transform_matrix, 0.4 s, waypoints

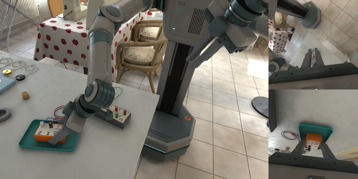R 854 -282 25, 22 -58 -79, 94 35 0, 59. L 624 87 320, -21 -34 -91, 59 70 -40, 16. Camera 1146 86 588, -73 -24 -63, -39 92 9
right matrix: -0.279 0.936 0.217 0.854 0.737 0.353 -0.577 -0.282 -0.616 -0.001 -0.788 0.025; gripper: 0.059
left matrix: -0.777 0.591 -0.214 0.624 0.627 0.699 -0.344 0.087 -0.054 -0.402 -0.914 0.320; gripper: 0.016

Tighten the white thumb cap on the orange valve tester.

right matrix: -0.278 0.936 0.217 0.854 0.737 0.353 -0.576 -0.283 -0.616 0.000 -0.788 0.024; gripper: 0.073
left matrix: -0.778 0.591 -0.215 0.624 0.627 0.699 -0.344 0.087 -0.053 -0.402 -0.914 0.319
